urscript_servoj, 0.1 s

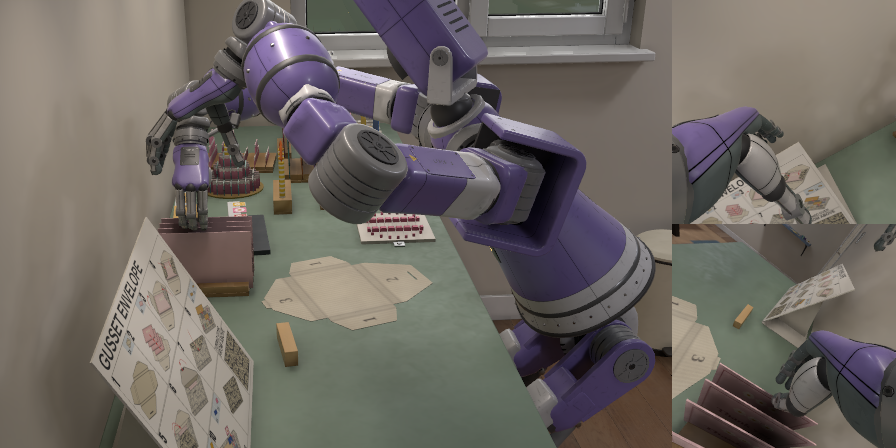R joints 133 49 -98 89 123 -66 -52, 543 -151 155, 0 -4 -100, 7 100 -4, 13, tips 15 33 124, 21 61 125, 4 61 125, -12 61 122. L joints 141 39 -68 105 77 -103 61, 529 119 354, 0 0 -100, -100 0 0, 96, tips 15 12 123, 21 -106 124, 4 -106 125, -13 -107 122. Torso joints 314. Base. Camera 478 1321 730, -12 -92 -37, -99 13 -1
servoj([2.3289, 0.8553, -1.7107, 1.5513, 2.1472, -1.1550, -0.9150]) # right
rq_move(220) # right
set_thumb([0.015, 0.033, 0.124]) # right
set_index([0.021, 0.061, 0.125]) # right
set_middle([0.004, 0.061, 0.125]) # right
set_ring([-0.012, 0.061, 0.122]) # right
servoj([2.4584, 0.6790, -1.1825, 1.8260, 1.3465, -1.7920, 1.0697]) # left
rq_move(0) # left
set_thumb([0.015, 0.012, 0.123]) # left
set_index([0.021, -0.106, 0.124]) # left
set_middle([0.004, -0.106, 0.125]) # left
set_ring([-0.013, -0.107, 0.122]) # left
set_torso([0.314])
set_base([0.000, 0.000, 0.0000])

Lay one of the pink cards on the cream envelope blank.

servoj([2.2924, 0.8576, -1.7328, 1.5533, 2.1384, -1.1162, -0.9391]) # right
rq_move(219) # right
set_thumb([0.016, 0.032, 0.124]) # right
set_index([0.021, 0.060, 0.125]) # right
servoj([2.4416, 0.6856, -1.1891, 1.8385, 1.3392, -1.7814, 1.0756]) # left
set_torso([0.321])
